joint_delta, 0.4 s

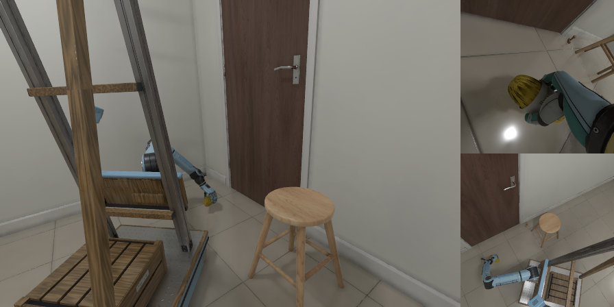R joints -30 86 -40 92 26 27 93, 846 -161 90, -3 5 -100, -18 -98 -5, 62, tips 15 8 124, 21 86 125, 4 86 125, -12 86 122, -28 84 109. Torso joints 127. Camera -654 -622 960, 94 18 -30, 17 -98 -5

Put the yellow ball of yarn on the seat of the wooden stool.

R566381506650478427402483t500514499i500492500m500495500r500497500l500499500
